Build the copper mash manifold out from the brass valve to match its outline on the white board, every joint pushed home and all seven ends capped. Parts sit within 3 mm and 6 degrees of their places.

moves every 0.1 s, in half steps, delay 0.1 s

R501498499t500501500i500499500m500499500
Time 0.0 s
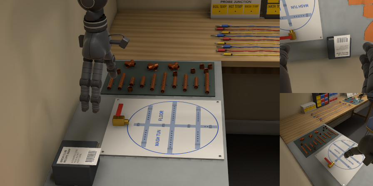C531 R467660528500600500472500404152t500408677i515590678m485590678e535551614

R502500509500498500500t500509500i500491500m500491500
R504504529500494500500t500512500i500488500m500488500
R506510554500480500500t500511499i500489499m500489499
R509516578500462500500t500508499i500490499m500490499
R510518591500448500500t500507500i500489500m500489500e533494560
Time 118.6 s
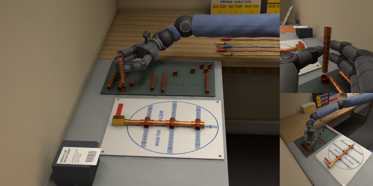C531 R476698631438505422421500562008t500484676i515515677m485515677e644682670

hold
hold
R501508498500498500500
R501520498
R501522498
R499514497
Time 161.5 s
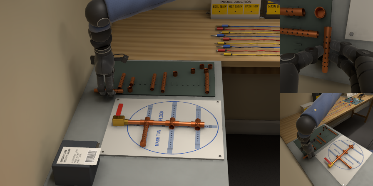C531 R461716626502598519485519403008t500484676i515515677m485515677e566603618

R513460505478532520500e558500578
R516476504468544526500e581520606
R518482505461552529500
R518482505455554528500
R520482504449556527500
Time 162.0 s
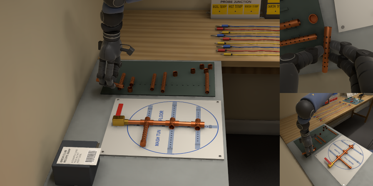C531 R464709626483598494449486415008t500484676i515515677m485515677e587606644

R524484506442558523500
R526484507440556517500
R524486506436554513500
R523488504433550509500e603610566
R524490506428548506500e602616556
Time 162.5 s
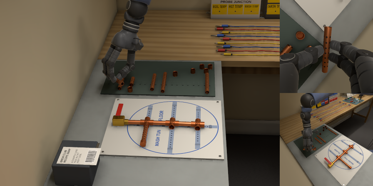C531 R469705627461584463424448462008t500484676i515515677m485515677e616630667

R524488506426544502500
R525490505426540498500
R523492504423534494500
R523492504422530491500
R522494505423526490500
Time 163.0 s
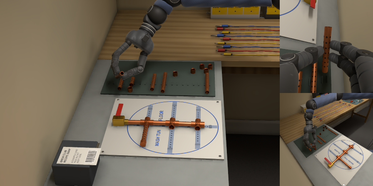C531 R475702628443549434420450533008t500484676i515515677m485515677e637660674

R521494503424520488500
R521496503427514487500
R520496502430508486500e528602474
R518496501438506489500
R516494500456502492500
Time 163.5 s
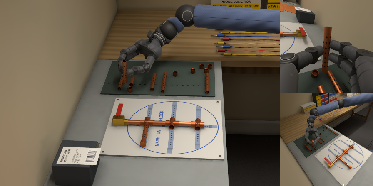C531 R480699629438512423422491561008t500484676i515515677m485515677e647686669

R514494499472500496500
R508492498
R504498497496500500500
hold
hold
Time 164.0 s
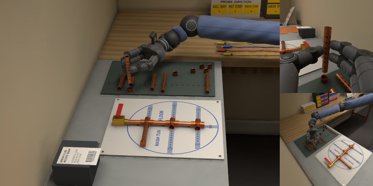C531 R482698630438504422422500562008t500484676i515515677m485515677e648691668

hold
R500510496
R500522496502500501500
R501524498
R501514498
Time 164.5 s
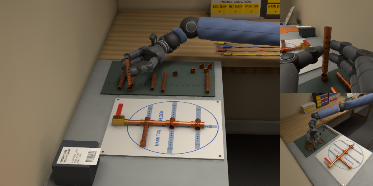C531 R482702630438504422422499562008t500484676i515515677m485515677e648692667

R501506498
hold
hold
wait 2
R500498496
hold
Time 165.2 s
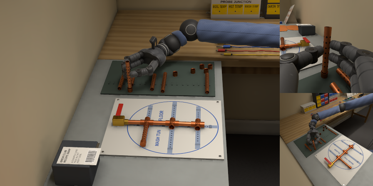C531 R482704630438504422422499562008t500484676i515515677m485515677e648693667

R500500496
R499500497
R499502497
hold
hold
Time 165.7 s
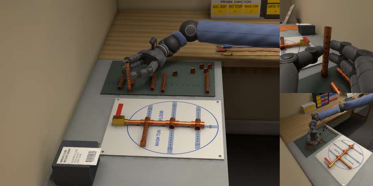C531 R481705630438504422422499562008t500484676i515515677m485515677e648693667

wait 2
R502498496t500516493i500486494
R500500496
hold
R499500497
hold
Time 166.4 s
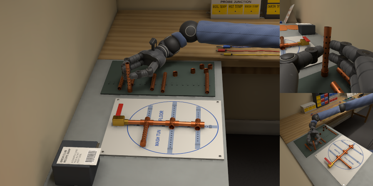C531 R481705629438504422422499562008t500484676i515515677m485515677e648693666

hold
hold
R502490496
R502484496
R501480498
R503478499
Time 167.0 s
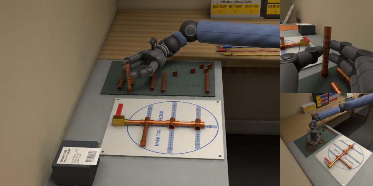C531 R481704629438504422422499562008t500484676i515515677m485515677e648693667

R520482509
R542490523
R576492544500498500500e562480520
R602490559500496500500e581470527
R619488570500496500500
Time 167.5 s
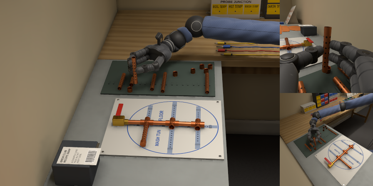C531 R493701636438504421421499562008t500484676i515515677m485515677e661689671

R622490569500496500500
R614490567500494500500
R601490561
R574492543498496499500
R549492527
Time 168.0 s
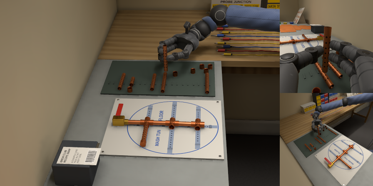C531 R521699654440504420420499560008t500484676i515515677m485515677e682683675

R522496510
hold
R500498496
hold
R502498496
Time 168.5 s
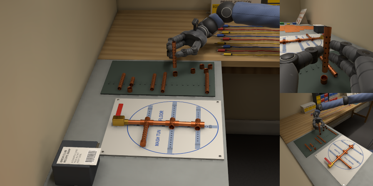C531 R526699656441504419419500559008t500484676i515515677m485515677e684682675

R502510496503498499500
R503520499e492492502
R503520499e495496502
R503514499e496500500
Re496500500
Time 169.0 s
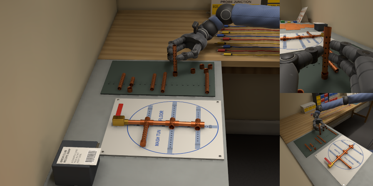C531 R526703657442505419419500558008t500484676i515515677m485515677e684681675

hold
hold
hold
R499498497
R499500497
R497502496
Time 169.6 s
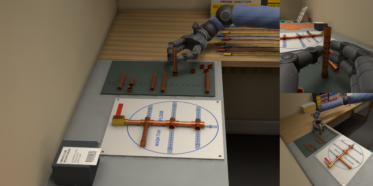C531 R526704657442505419419500558008t500484676i515515677m485515677e683681675

R500502496
R500502496
hold
R499500497
hold
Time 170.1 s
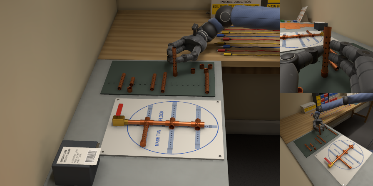C531 R526705657442505419419500558008t500484676i515515677m485515677e683681675

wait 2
R502498496
hold
R500500496
R499502497
R499502497
R501496498
hold
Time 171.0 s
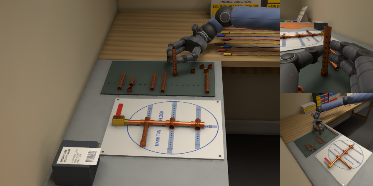C531 R525705656442505419419500558008t500484676i515515677m485515677e683681675

hold
hold
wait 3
R500486496
R499476493
R495464481504500500500
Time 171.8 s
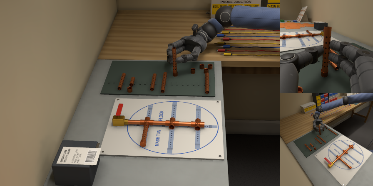C531 R525704656442505419419500558008t500484676i515515677m485515677e683681675

R485460464513500498500
R473466437533500491500
R464482416551498482500
R462490408561494481500t500516494m500485494
R463498409563492480500
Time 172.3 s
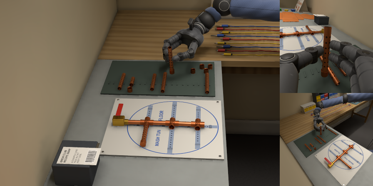C531 R518698640445535424417489555008t500484676i515515677m485515677e677669679

R463500409564490476500
R463502406565488474500
R458502406562486475500
R460502407560484474500
R461502413556484474500
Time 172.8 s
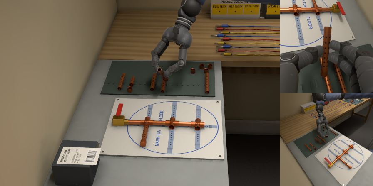C531 R510701620461576448410481539008t500483677i515515677m485514677e646650678

R465504419551484473500e341416453
R468508425546486475500e350402445
R472512430543486476500e359390433
R473512433539486476500e362380419
R476526436536486476500e371398411
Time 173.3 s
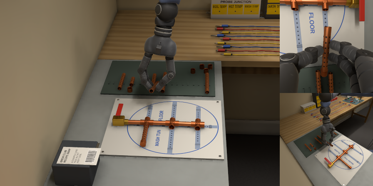C531 R501705600488598485402490518008t500483677i515515677m485514677e608624662

R477528446532488479500e385410407
R484538459524492486500e414426420
R489544474514496492500e443446441
R497536489506498497500e472472468
R500520496e489490487
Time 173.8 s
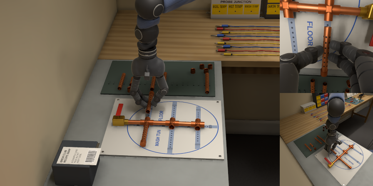C531 R498715592500600503401499511008t500483677i515515677m485514677e588606645

R502508496e497496496
Re498502499
hold
hold
hold
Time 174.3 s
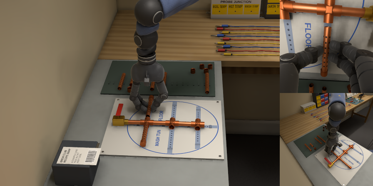C531 R498717592500600503401499510008t500483677i515515677m485514677e588605644

hold
R498500495503500499500e491494491
R499502493504500497500e486480481
R499500490e487478482
R500498491e493482487
R499498493e498484492
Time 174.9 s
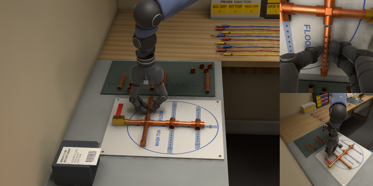C531 R498718591501600504401500510008t500483677i515515677m485514677e586601641

R499498493e497480489
R500496491e495480488
R500498491t500517492i500487495m500487494e495484488
R500498491
hold
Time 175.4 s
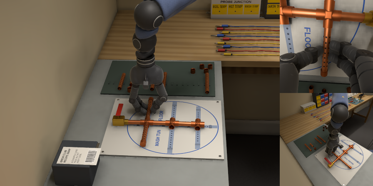C531 R497718589501600504401500510008t500483677i515515677m485514677e585596638

hold
R500496496t500515494i500489496m500488495
R500494496t500507497i500495498m500494498
Rt500499500i500501500m500501500
R500490496t500498500i500502500m500502500
R500478496t500497500i500503500m500503500
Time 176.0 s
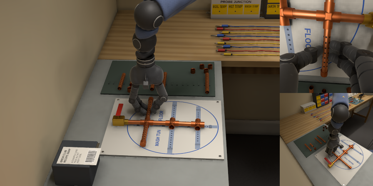C531 R497717589501600504401500510011t500482677i515516677m485516677e585595638

R501464498t500496500i500504500m500504500e505468491
R501458498t500490500i500510500m500510500e506446481
R501460498t500488500i500512501m500512501e507452483
R499474497m500510501
hold
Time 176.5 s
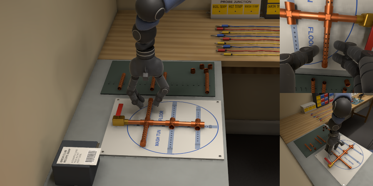C531 R497709589501600504401500511035t500470677i515528678m485527678e587585635

Ri500503500m500503500
hold
Rt500499500m500502500
Rt500487502i500514502m500514502
R502498496t500458502i500539501m500540501
Rt500432491i500566493m500570491
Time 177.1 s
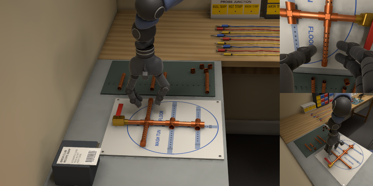C531 R497709589501600504401500511069t500453679i515544680m485544680e587586635

Rt500434482i500563487m500563487
Rt500453478i500545484m500548482
Rt500476485i500535483m500527485
Ri500538481
Ri500543475
